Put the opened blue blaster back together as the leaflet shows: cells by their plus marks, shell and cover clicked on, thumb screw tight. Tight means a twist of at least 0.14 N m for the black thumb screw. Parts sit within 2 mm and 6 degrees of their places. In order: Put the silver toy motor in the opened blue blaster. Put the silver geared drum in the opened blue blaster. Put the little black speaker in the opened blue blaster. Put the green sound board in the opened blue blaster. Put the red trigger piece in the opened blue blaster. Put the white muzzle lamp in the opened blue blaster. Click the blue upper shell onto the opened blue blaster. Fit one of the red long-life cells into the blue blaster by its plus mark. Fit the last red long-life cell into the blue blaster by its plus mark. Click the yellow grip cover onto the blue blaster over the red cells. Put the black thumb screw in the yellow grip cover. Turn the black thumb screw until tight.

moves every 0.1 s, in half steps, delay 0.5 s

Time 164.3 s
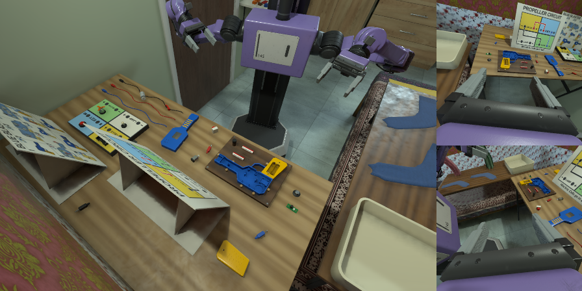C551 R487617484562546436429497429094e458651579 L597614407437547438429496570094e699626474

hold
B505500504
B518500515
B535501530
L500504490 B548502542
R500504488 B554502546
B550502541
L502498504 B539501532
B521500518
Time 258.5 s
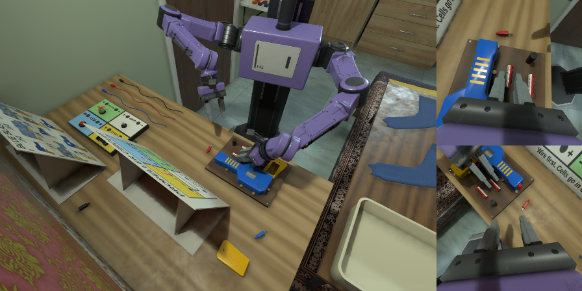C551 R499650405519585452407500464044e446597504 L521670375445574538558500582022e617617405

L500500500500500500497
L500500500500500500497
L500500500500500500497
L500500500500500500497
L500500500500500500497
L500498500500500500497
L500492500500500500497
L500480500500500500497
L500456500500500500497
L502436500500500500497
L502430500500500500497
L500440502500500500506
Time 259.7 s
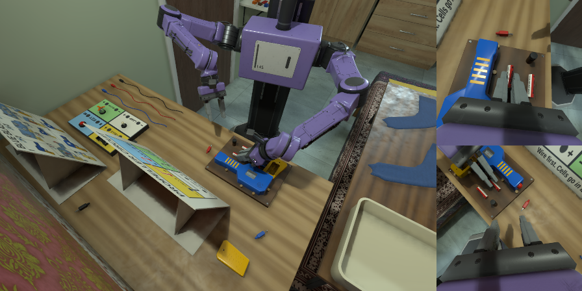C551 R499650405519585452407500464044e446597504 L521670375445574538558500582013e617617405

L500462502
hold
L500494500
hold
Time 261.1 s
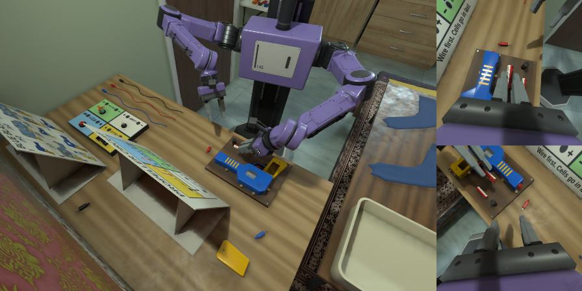C551 R499650405519585452407500464044e446597504 L522657374444575535553500585013e619611405

L569494471502394484500e527398547
L571494473506394484500e499394552
L569498473508396486500
L568502475508402486500
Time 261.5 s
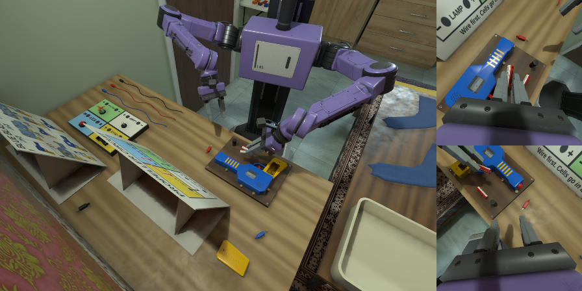C551 R499650405519585452407500464044e446597504 L530657370440580504508500600013e635601408

L560514479508416488500
L548522483506434490500
L532530489504456494500
L518532494502474496500
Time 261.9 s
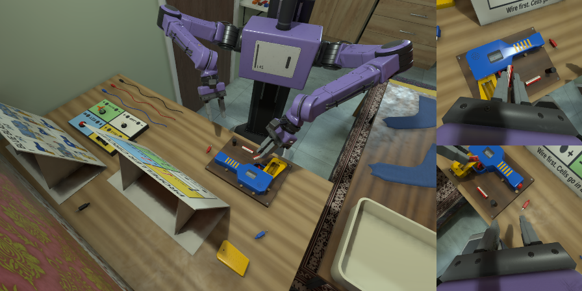C551 R499650405519585452407500464044e446597504 L541656365453585475453500588013e638586415

L508524498
L502516500
hold
hold
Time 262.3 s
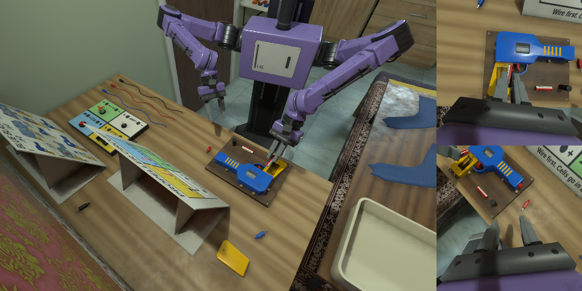C551 R499650405519585452407500464044e446597504 L548658362469588463423500564013e634579419

hold
hold
hold
L500504500
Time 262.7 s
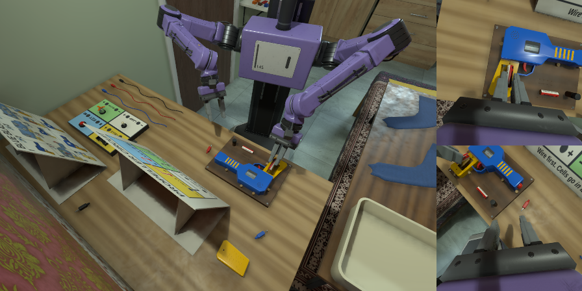C551 R499650405519585452407500464044e446597504 L550662362473588461419501558013e631578420

L500508500
L500516500
L500520500500500502500
L500522500
L500516500
L500510500
hold
